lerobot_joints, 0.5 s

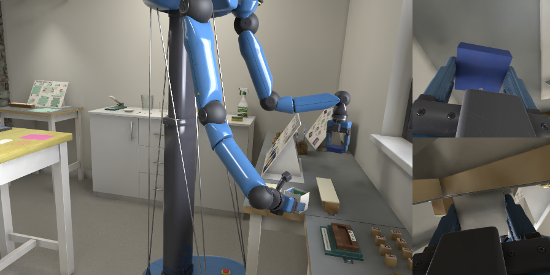R joints 17 10 42 71 -79 54, 444 -111 847, 23 90 -37, -97 25 0, 66. L joints 21 16 86 1 -100 -123, 510 375 968, 3 0 -100, -98 21 -3, 70. Torso joints 841. Base. Camera 692 -1190 1318, -48 85 -22, 86 50 4
{"right_j1.pos": 17.0, "right_j2.pos": 10.1, "right_j3.pos": 42.0, "right_j4.pos": 70.9, "right_j5.pos": -79.1, "right_j6.pos": 53.6, "right_grip.pos": 70, "left_j1.pos": 20.6, "left_j2.pos": 15.6, "left_j3.pos": 85.7, "left_j4.pos": 0.5, "left_j5.pos": -99.7, "left_j6.pos": -122.6, "left_grip.pos": 75, "t1.pos": 840.7, "forward.pos": 0.0, "left.pos": 0.0, "turn_left.pos": 0.0}

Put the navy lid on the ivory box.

{"right_j1.pos": 17.0, "right_j2.pos": 10.1, "right_j3.pos": 42.2, "right_j4.pos": 70.8, "right_j5.pos": -79.0, "right_j6.pos": 53.8, "right_grip.pos": 66, "left_j1.pos": 5.1, "left_j2.pos": 10.5, "left_j3.pos": 94.2, "left_j4.pos": 0.8, "left_j5.pos": -101.7, "left_j6.pos": -107.8, "left_grip.pos": 72, "t1.pos": 840.7, "forward.pos": 0.1, "left.pos": 0.3, "turn_left.pos": 0.0}
